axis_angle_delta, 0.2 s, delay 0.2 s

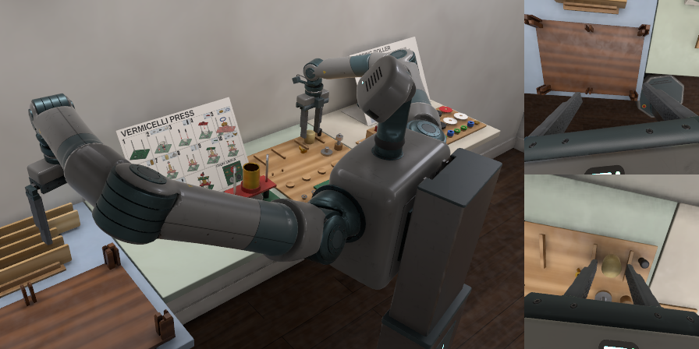R 642 -580 56, 0 0 -100, -18 -98 0, 60. L 501 519 341, 0 0 -100, 0 -100 0, 128. Base. Camera -373 969 1080, 52 -65 -56, -77 -64 3

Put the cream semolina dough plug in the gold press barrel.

right position: 0.0 0.1 0.0; rotation: 0.08 1.00 -0.01 0.1; gripper: 2.9
left position: 0.0 0.0 0.0
base: 0.0 0.0 0.0
